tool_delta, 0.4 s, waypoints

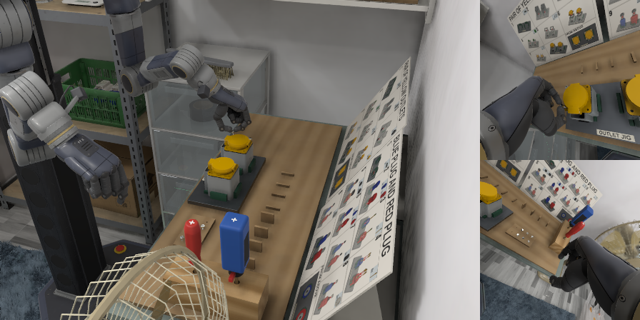R -269 549 704, 0 100 0, 94 0 -33, 26, tips 15 18 124, 15 75 125, 6 43 74, -10 41 66, -21 39 60. L -25 629 1085, -1 100 -1, -98 -1 -19, 0, tips 17 -35 106, 19 -54 108, 7 -43 70, -10 -40 63, -22 -39 57. Base. Camera 743, -1 55 83, 100 1 0

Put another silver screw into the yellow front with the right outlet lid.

R500500500500500500501t500500500i500500500m500500500r500500500l500500500 L498501507t501498499i500501499m500500500r500500500l500500500 B500500500
